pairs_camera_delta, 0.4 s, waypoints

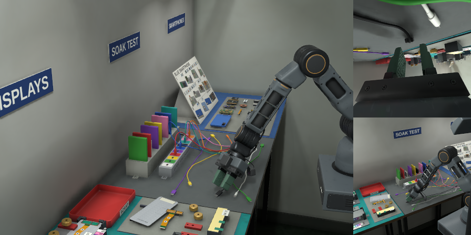R 155 231 1603, -50 86 -13, 64 26 -72, 30. Base. Camera 802, 0 -94 -34

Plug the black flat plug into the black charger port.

position x=-3 y=+14 z=+4 rotation rx=-0.9 ry=-0.3 rz=+0.9 grip=-6 | base forward=+0 left=+0 turn_left=+0.0
